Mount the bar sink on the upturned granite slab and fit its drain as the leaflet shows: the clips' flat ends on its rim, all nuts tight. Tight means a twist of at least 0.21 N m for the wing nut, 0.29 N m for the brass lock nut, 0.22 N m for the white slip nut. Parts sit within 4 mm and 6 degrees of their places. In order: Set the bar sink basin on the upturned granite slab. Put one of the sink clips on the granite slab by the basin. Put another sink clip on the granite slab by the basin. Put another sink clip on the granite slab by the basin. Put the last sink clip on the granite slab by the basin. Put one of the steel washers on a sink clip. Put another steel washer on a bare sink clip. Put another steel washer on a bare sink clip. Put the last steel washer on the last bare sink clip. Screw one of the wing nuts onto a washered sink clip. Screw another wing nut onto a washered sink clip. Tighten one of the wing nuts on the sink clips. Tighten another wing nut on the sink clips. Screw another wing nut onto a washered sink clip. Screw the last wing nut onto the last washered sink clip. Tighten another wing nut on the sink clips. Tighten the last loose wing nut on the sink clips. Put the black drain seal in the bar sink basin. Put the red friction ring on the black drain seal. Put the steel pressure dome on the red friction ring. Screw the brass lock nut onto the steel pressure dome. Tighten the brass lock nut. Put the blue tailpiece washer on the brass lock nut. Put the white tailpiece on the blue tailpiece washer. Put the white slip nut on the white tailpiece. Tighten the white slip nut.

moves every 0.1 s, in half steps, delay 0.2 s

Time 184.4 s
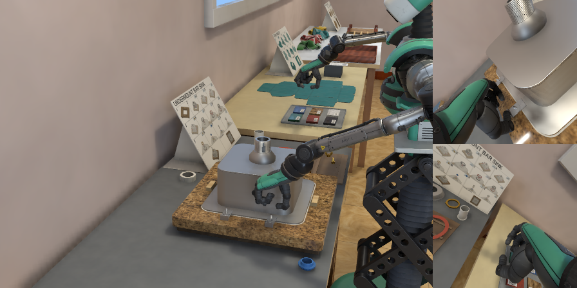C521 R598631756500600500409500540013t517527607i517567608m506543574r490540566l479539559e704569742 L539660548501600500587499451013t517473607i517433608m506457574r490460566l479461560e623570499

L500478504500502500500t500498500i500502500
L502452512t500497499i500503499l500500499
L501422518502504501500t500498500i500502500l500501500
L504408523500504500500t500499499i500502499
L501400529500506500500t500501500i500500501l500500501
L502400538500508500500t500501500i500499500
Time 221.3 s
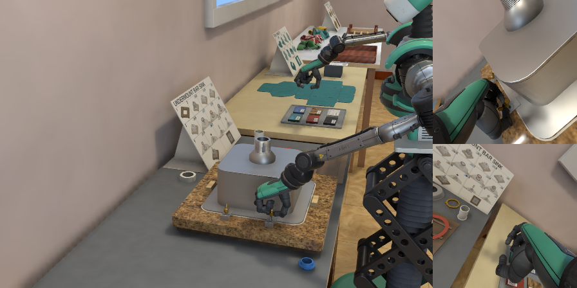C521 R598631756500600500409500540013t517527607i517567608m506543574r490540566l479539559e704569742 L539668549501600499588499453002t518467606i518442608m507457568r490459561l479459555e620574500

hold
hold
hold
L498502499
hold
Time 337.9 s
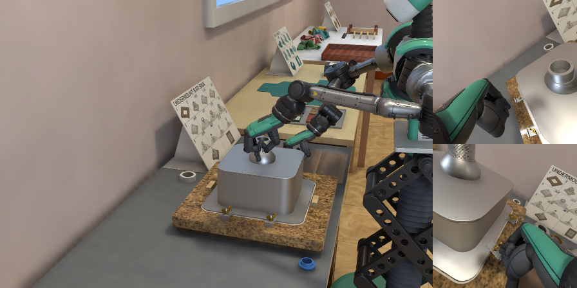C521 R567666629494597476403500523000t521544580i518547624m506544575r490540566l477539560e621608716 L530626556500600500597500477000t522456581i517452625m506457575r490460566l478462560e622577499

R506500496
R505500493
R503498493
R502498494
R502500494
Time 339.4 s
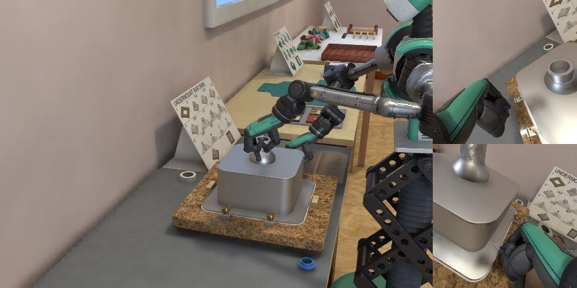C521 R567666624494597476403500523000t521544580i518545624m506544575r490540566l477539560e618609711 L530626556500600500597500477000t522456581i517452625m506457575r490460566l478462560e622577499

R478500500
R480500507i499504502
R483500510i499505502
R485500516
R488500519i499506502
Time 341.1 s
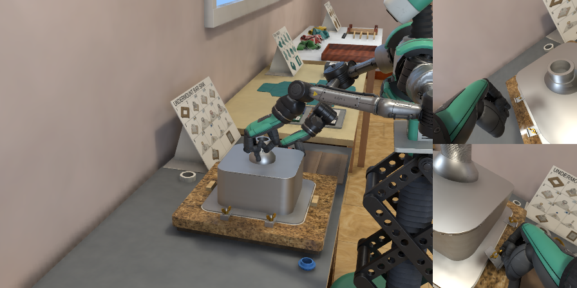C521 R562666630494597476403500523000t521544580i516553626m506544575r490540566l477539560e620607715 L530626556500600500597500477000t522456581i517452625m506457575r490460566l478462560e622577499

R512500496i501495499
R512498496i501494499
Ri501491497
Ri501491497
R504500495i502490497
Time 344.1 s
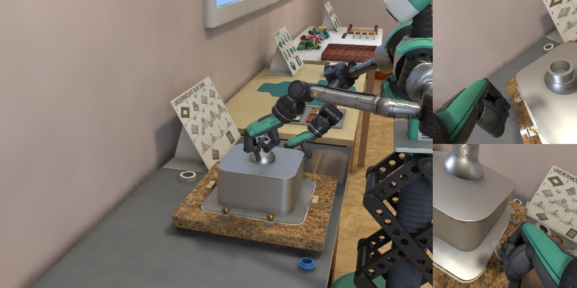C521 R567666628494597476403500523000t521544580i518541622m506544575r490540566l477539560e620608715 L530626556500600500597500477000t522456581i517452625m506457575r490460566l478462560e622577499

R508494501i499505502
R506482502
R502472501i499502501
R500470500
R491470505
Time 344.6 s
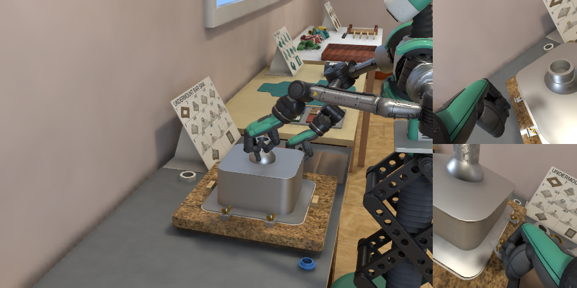C521 R568663628494597476403500523000t521544580i517548625m506544575r490540566l477539560e620607716 L530626556500600500597500477000t522456581i517452625m506457575r490460566l478462560e622577499

R474472516e494478510
R471478519
hold
R495496502
hold
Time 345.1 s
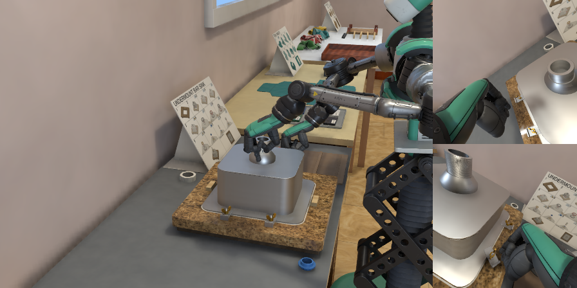C521 R564657631494597476403500523000t521544580i517548624m506544575r490540566l477539560e619604717 L530626556500600500597500477000t522456581i517452625m506457575r490460566l478462560e622577499

hold
R540510482
R572522466
R564538470e506528485
R528544485
R504540500
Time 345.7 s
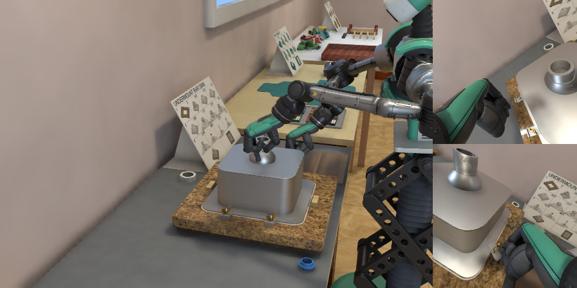C521 R572660626494597476403500523000t521544580i517548624m506544575r490540566l477539560e620608715 L530626556500600500597500477000t522456581i517452625m506457575r490460566l478462560e622577499

R499528502
R499514504
R496506505
R495500507
R495498507
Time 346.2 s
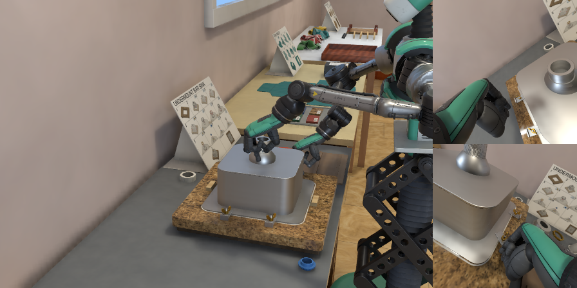C521 R574668626494597476403500523000t521544580i517548624m506544575r490540566l477539560e621610715 L530626556500600500597500477000t522456581i517452625m506457575r490460566l478462560e622577499

R497498507
R498500506
R498500506
R500500504
R500498506
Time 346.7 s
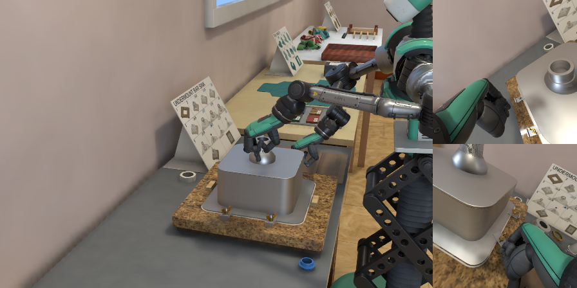C521 R573668627494597476403500523000t521544580i517548624m506544575r490540566l477539560e622610716 L530626556500600500597500477000t522456581i517452625m506457575r490460566l478462560e622577499

hold
R498498506
R498500506
R498500506
R498500506
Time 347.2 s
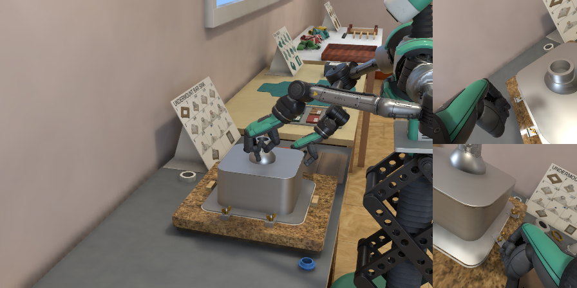C521 R572667629494597476403500523000t521544580i517548624m506544575r490540566l477539560e622609717 L530626556500600500597500477000t522456581i517452625m506457575r490460566l478462560e622577499

R498500506
R498500506
R499500504
R499498504
R498498506
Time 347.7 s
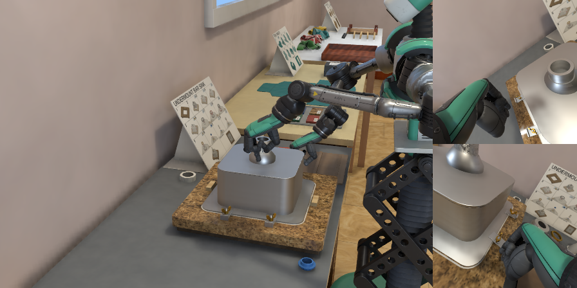C521 R572668630494597476403500523000t521544580i517548624m506544575r490540566l477539560e623609718 L530626556500600500597500477000t522456581i517452625m506457575r490460566l478462560e622577499

R498500506
R498500506
R496500505
hold
R497500503
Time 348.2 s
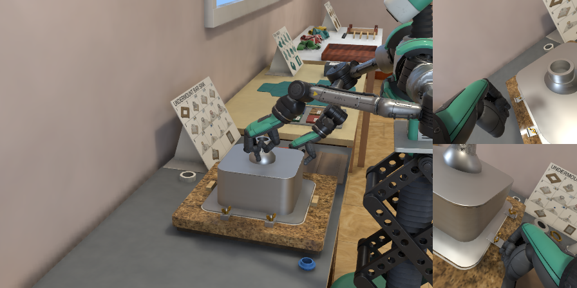C521 R571668631494597476403500523000t521544580i517548624m506544575r490540566l477539560e623608719 L530626556500600500597500477000t522456581i517452625m506457575r490460566l478462560e622577499

hold
R501498503
R509498499
R516494498
R514482497e496490505
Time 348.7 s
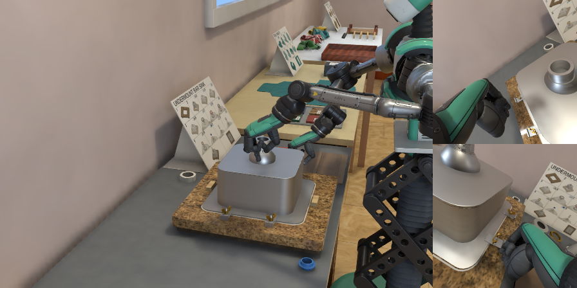C521 R571667632494597476403500523000t521544580i517548624m506544575r490540566l477539560e623608719 L530626556500600500597500477000t522456581i517452625m506457575r490460566l478462560e622577499

R501464498
R467450495
R440448493
R448464494
hold
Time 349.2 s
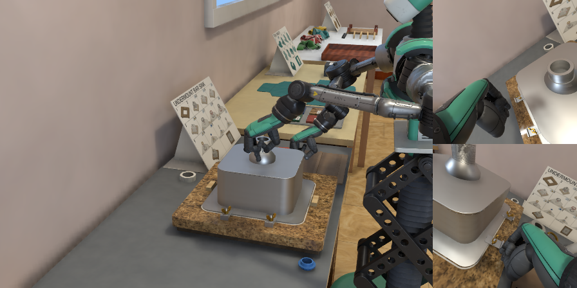C521 R569660631494597476403500523000t521544580i517548624m506544575r490540566l477539560e620605718 L530626556500600500597500477000t522456581i517452625m506457575r490460566l478462560e622577499

hold
hold
hold
hold
R483512515500498500500
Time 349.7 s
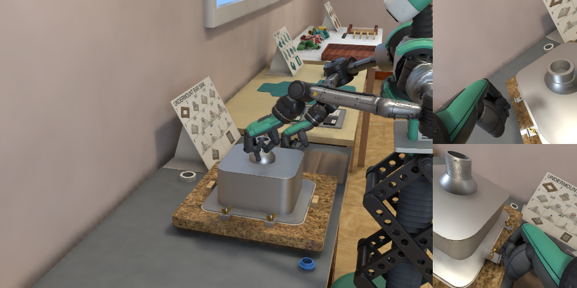C521 R564657631494597476403500523000t521544580i517548624m506544575r490540566l477539560e619604718 L530626556500600500597500477000t522456581i517452625m506457575r490460566l478462560e622577499

R472524527e507494514
R477538525
R492542510
R500540500
R500528500
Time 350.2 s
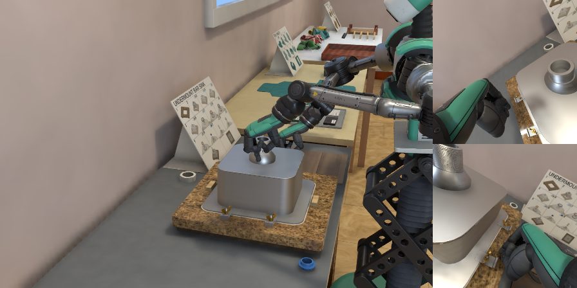C521 R561663634495597476403500522000t521544580i517548624m506544575r490540566l477539560e621605719 L530626556500600500597500477000t522456581i517452625m506457575r490460566l478462560e622577499

R503514499
R506504500
R509500499
R510500497
R507500499
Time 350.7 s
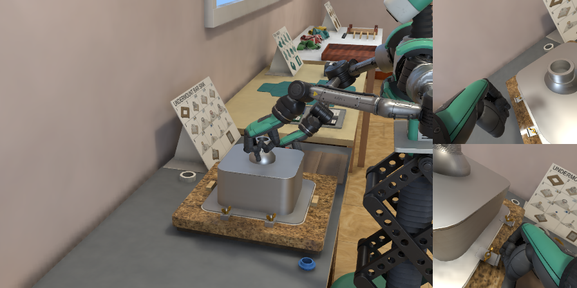C521 R561667634494597476403500522000t521544580i517548624m506544575r490540566l477539560e622607718 L530626556500600500597500477000t522456581i517452625m506457575r490460566l478462560e622577499

R504500500
R504500501
R500500500
R493498501
R485492505
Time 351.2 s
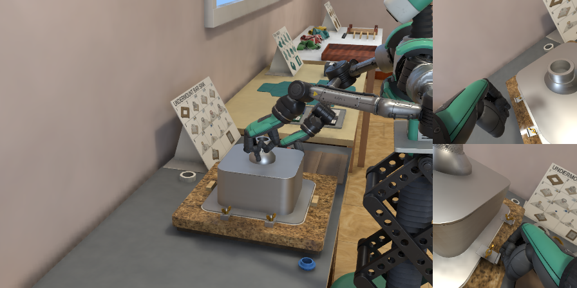C521 R563668634494597476403500522000t521544580i517548625m506544575r490540566l477539560e622607719 L530626556500600500597500477000t522456581i517452625m506457575r490460566l478462560e622577499

R488478504e492484503
R498464499e491480505
R515452484e489482500
R528450473
R522466477
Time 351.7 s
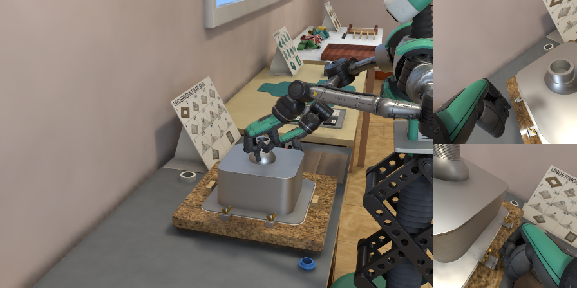C521 R561663634494597476403500522000t521544580i517548625m506544575r490540566l477539560e620604719 L530626556500600500597500477000t522456581i517452625m506457575r490460566l478462560e622577499

R511486489
hold
hold
R495508470
R492516445
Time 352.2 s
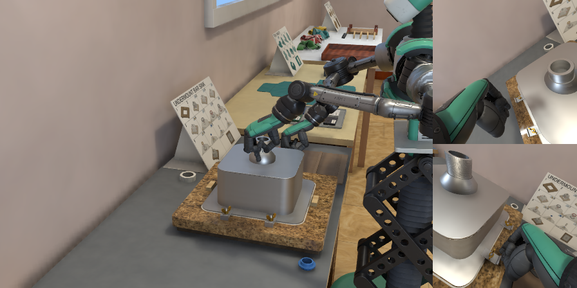C521 R564657631494597476403500523000t521544580i517548625m506544575r490540566l477539560e619603718 L530626556500600500597500477000t522456581i517452625m506457575r490460566l478462560e622577499

R494526450
R497532481e495512481
R500534500e502508494
R500526504
R496514505
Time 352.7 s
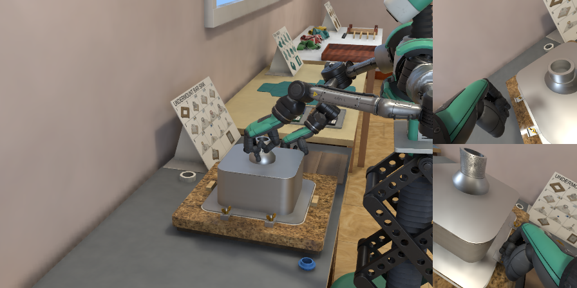C521 R563663623495597476403500523000t521544580i517548625m506544575r490540566l477539560e616607710 L530626556500600500597500477000t522456581i517452625m506457575r490460566l478462560e622577499

R493506508
R490500513
R491500516
R494498519
R498500521
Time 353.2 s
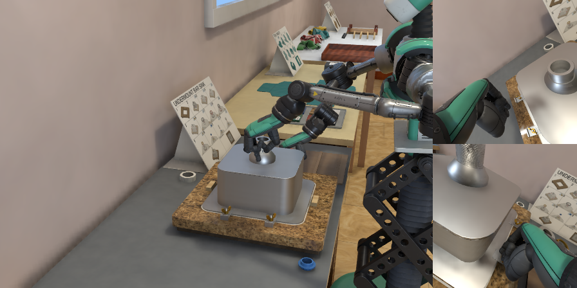C521 R562666625494597476403500522000t521544580i517548625m506544575r490540566l477539560e617607712 L530626556500600500597500477000t522456581i517452625m506457575r490460566l478462560e622577499

R501500520
R502500516
R506500513
R506500511i500499500
hold
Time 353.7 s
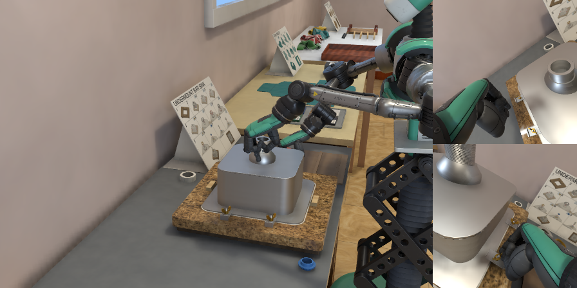C521 R561666629494597476403500522000t521544580i517548625m506544575r490540566l477539560e619607715 L530626556500600500597500477000t522456581i517452625m506457575r490460566l478462560e622577499

hold
hold
hold
R508498501
R513498501
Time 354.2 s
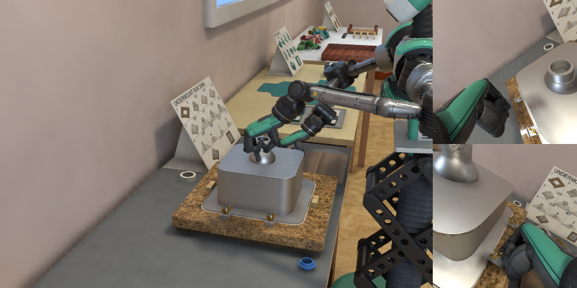C521 R562666630494597476403500522000t521544580i517548625m506544575r490540566l477539560e619607715 L530626556500600500597500477000t522456581i517452625m506457575r490460566l478462560e622577499

R511500500
hold
Ri500497499
hold
Ri501497499
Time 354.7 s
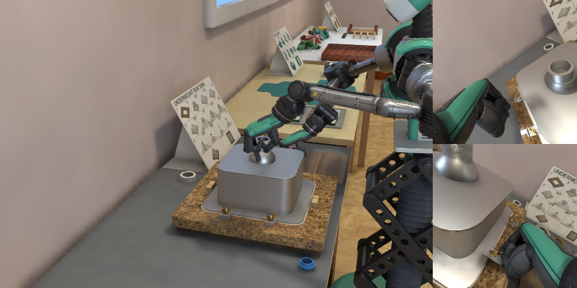C521 R563666630494597476403500523000t521544580i517549625m506544575r490540566l477539560e620607716 L530626556500600500597500477000t522456581i517452625m506457575r490460566l478462560e622577499

R507500499
R513500499i501496499
R516500498
hold
Ri500494498
hold
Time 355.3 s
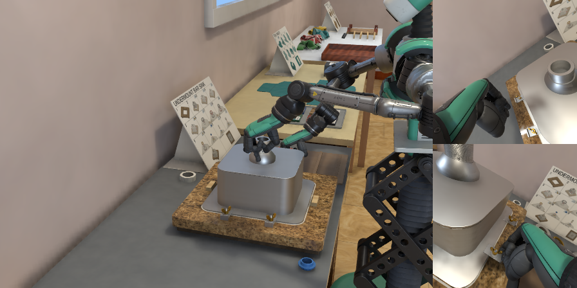C521 R565666630494597476403500523000t521544580i517551626m506544575r490540566l477539560e620607716 L530626556500600500597500477000t522456581i517452625m506457575r490460566l478462560e622577499

Ri501492497
Ri501492497
Ri501492497
hold
Ri501493498
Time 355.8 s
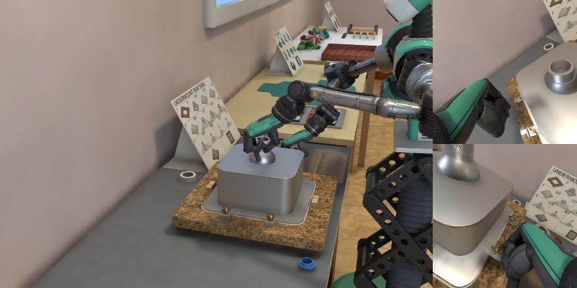C521 R565666630494597476403500523000t521544580i517550625m506544575r490540566l477539560e620607716 L530626556500600500597500477000t522456581i517452625m506457575r490460566l478462560e622577499

R507500499
R512500498i501491497e497496501
R519500497
hold
Ri502491497
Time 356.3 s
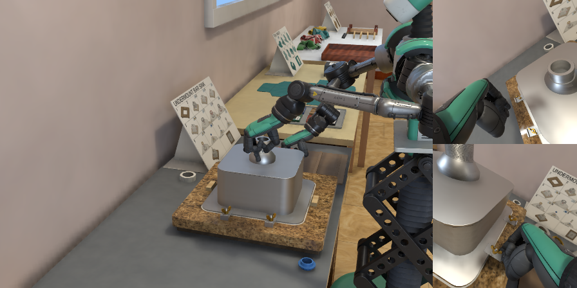C521 R565666630494597476403500523000t521544580i517549625m506544575r490540566l477539560e620607717 L530626556500600500597500477000t522456581i517452625m506457575r490460566l478462560e622577499

Ri502490496
Ri502489496
Ri501490496
hold
hold
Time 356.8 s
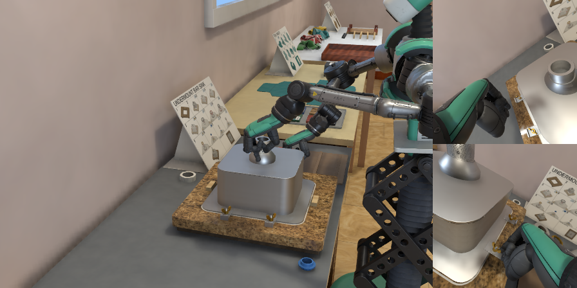C521 R566666630494597476403499523000t521544580i517549625m506544575r490540566l477539560e620607717 L530626556500600500597500477000t522456581i517452625m506457575r490460566l478462560e622577499

R516500493i502491496
R520500493
R518500492
hold
R512500492
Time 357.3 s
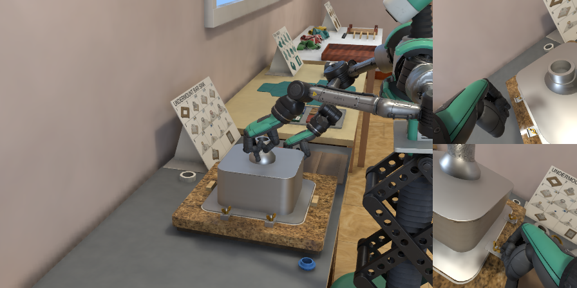C521 R567666630494597476403499523000t521544580i518548625m506544575r490540566l477539560e621607717 L530626556500600500597500477000t522456581i517452625m506457575r490460566l478462560e622577499

Ri500491496
hold
R507500494
R501498496
R493496497i501492496
R484496502
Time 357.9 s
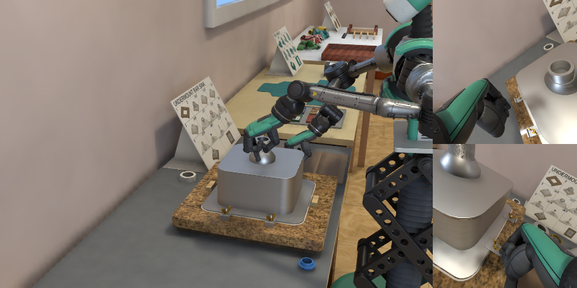C521 R568666630494597476403500523000t521543580i518543623m506544575r490540566l477539560e621607717 L530626556500600500597500477000t522456581i517452625m506457575r490460566l478462560e622577499

R484490502i500497498
R487478501i500499499
R492470499i500501500
R497466497i498505502
R496470499i498508503e492482503
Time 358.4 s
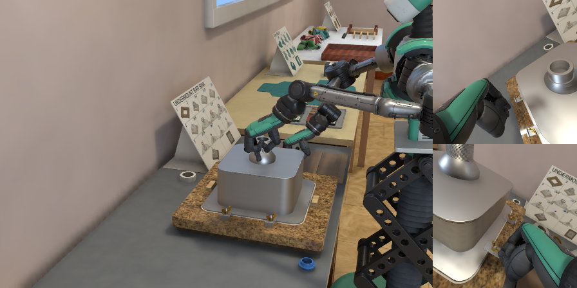C521 R566664631494597476403500522000t521544580i519539621m506544575r490540566l477539560e620606717 L530626556500600500597500477000t522456581i517452625m506457575r490460566l478462560e623577499

R491470501i499507503
R489480500
R494488500
hold
hold
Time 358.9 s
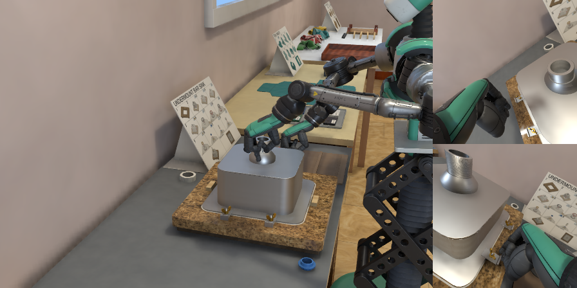C521 R564657630494597476403500523000t521544580i518547624m506544575r490540566l477539560e619603718 L530626556500600500597500477000t522456581i517452625m506457575r490460566l478462560e622577499

R500500500
R497500501
R479498504
R457496511
R431494515
R416494520e483482489
